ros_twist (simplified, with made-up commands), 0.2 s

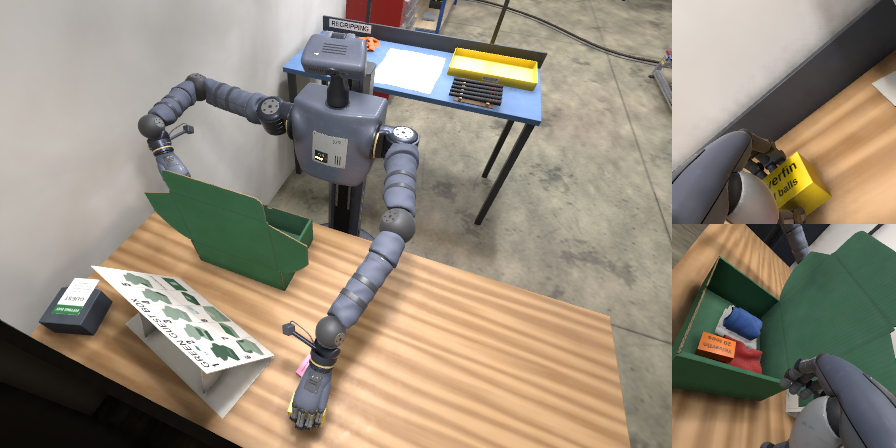R 415 -383 188, 19 4 -98, 44 89 12, 64, tips 15 8 124, 21 86 125, 4 86 125, -13 87 122, -28 89 109. L 816 210 35, 17 0 -99, -99 1 -17, 41, tips 16 -19 124, 21 -75 126, 4 -75 125, -13 -74 121, -27 -74 109. Base. Camera 970 329 962, -61 -21 -76, -35 93 2

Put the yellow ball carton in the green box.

right_twist: {linear: {x: -0.001, y: -0.004, z: 0.000}, angular: {x: 0.02, y: 0.01, z: -0.04}}
right_gripper: {position: 0.064}
right_thumb: {thumb_x: 0.000, thumb_y: 0.000, thumb_z: 0.000}
right_index: {index_x: 0.000, index_y: 0.000, index_z: 0.000}
right_middle: {middle_x: 0.000, middle_y: 0.000, middle_z: 0.000}
right_ring: {ring_x: 0.000, ring_y: 0.000, ring_z: 0.000}
right_little: {little_x: 0.000, little_y: 0.000, little_z: 0.000}
left_twist: {linear: {x: 0.000, y: 0.000, z: 0.000}, angular: {x: 0.00, y: 0.00, z: 0.00}}
left_gripper: {position: 0.027}
left_thumb: {thumb_x: 0.000, thumb_y: 0.000, thumb_z: 0.000}
left_index: {index_x: 0.000, index_y: 0.000, index_z: 0.000}
left_middle: {middle_x: 0.000, middle_y: 0.000, middle_z: 0.000}
left_ring: {ring_x: 0.000, ring_y: 0.000, ring_z: 0.000}
left_little: {little_x: 0.000, little_y: 0.000, little_z: 0.000}
cmd_vel: {linear: {x: 0.000, y: 0.000}, angular: {z: 0.00}}
